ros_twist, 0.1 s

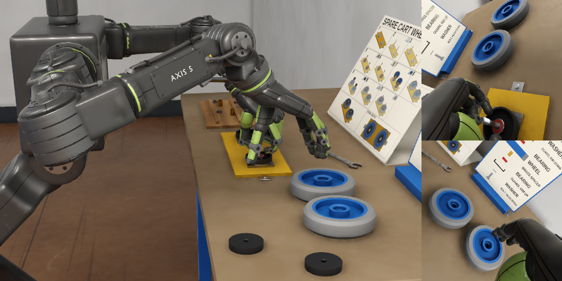R 418 -376 128, 0 -1 -100, 97 25 0, 96, tips 15 -12 123, 21 106 124, 4 106 125, -13 107 122, -28 104 102. L 430 -70 23, 1 -2 -100, -71 71 -2, 19, tips 17 -20 106, 19 -64 108, 6 -44 68, -10 -41 61, -21 -40 55. Base. Camera 200 -1458 508, 8 95 -31, 100 -9 -2

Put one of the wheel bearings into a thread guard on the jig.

right_twist: {linear: {x: 0.000, y: 0.000, z: 0.000}, angular: {x: 0.00, y: 0.00, z: 0.00}}
right_gripper: {position: 0.096}
right_thumb: {thumb_x: 0.000, thumb_y: 0.000, thumb_z: 0.000}
right_index: {index_x: 0.000, index_y: 0.000, index_z: 0.000}
right_middle: {middle_x: 0.000, middle_y: 0.000, middle_z: 0.000}
right_ring: {ring_x: 0.000, ring_y: 0.000, ring_z: 0.000}
right_little: {little_x: 0.000, little_y: 0.000, little_z: 0.000}
left_twist: {linear: {x: 0.009, y: 0.043, z: 0.196}, angular: {x: 0.00, y: 0.00, z: 0.00}}
left_gripper: {position: 0.017}
left_thumb: {thumb_x: 0.009, thumb_y: -0.038, thumb_z: -0.002}
left_index: {index_x: -0.005, index_y: -0.021, index_z: -0.005}
left_middle: {middle_x: 0.000, middle_y: 0.005, middle_z: 0.020}
left_ring: {ring_x: 0.001, ring_y: 0.001, ring_z: 0.010}
left_little: {little_x: -0.002, little_y: 0.005, little_z: 0.010}
cmd_vel: {linear: {x: 0.000, y: 0.000}, angular: {z: 0.00}}
